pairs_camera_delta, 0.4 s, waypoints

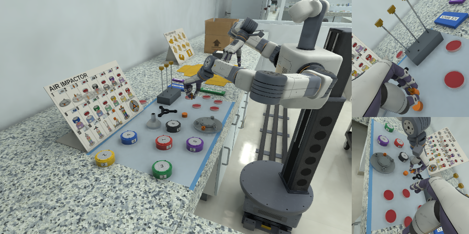R 302 -274 1177, 0 87 49, -85 26 -46, 96, tips 15 -12 123, 23 106 124, 6 106 125, -10 40 66, -21 39 60. L 82 -111 1127, -7 84 54, 78 38 -49, 6, tips 17 -34 124, 24 -57 126, 7 -52 125, -10 -42 57, -22 -42 51. Base. Camera 567, 0 -87 -49

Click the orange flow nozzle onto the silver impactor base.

R: position x=+0 y=+0 z=+0 rotation rx=+0.1 ry=+0.0 rz=+0.0 thumb thumb_x=+0 thumb_y=+0 thumb_z=+0 index index_x=+0 index_y=+0 index_z=+0 middle middle_x=+0 middle_y=+0 middle_z=+0 ring ring_x=+0 ring_y=+0 ring_z=+0 little little_x=-1 little_y=+0 little_z=+0 | L: position x=+33 y=+54 z=-74 rotation rx=+0.1 ry=+4.4 rz=+2.2 grip=-6 thumb thumb_x=+0 thumb_y=-19 thumb_z=-7 index index_x=-2 index_y=+12 index_z=-5 middle middle_x=-1 middle_y=+8 middle_z=-4 ring ring_x=-1 ring_y=-1 ring_z=-1 little little_x=+1 little_y=+1 little_z=+0 | base forward=+0 left=+0 turn_left=+0.0
